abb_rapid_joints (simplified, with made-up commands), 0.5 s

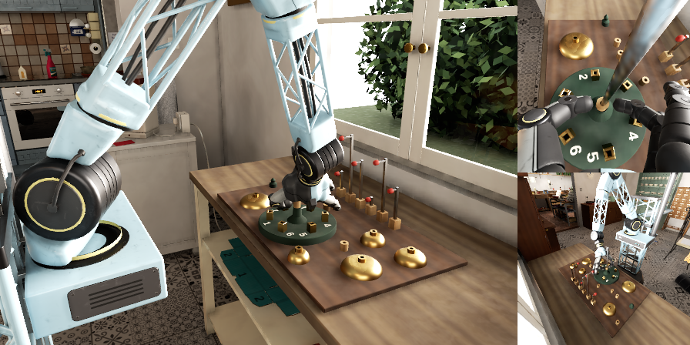R joints 26 31 23 131 79 32 -65, 610 131 81, 26 66 -71, 95 -30 8, 31, tips 0 -29 158, 30 107 170, 0 25 159, -30 107 170. Torso joints 421. Base. Camera 41 -703 529, 45 83 -33, 88 -48 -2
MoveAbsJ [25.9,31.4,22.7,130.8,78.9,32.3,-65.2], v10, fine, tool0;
g_MoveTo 31.2;
Set_thumb [0.0,-29.4,157.6];
Set_index [30.3,106.7,170.5];
Set_middle [0.0,25.1,159.3];
Set_ring [-30.3,106.7,170.5];
Set_torso [421.5];
Set_base [0.0,0.0,0.0];

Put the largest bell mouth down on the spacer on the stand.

MoveAbsJ [26.5,29.7,22.0,131.1,76.7,33.7,-63.1], v30, fine, tool0;
g_MoveTo 21.4;
Set_thumb [0.0,-23.0,156.5];
Set_index [30.3,123.6,157.6];
Set_middle [0.0,21.4,158.1];
Set_ring [-30.3,123.6,157.5];
Set_base [-0.1,0.0,0.0];
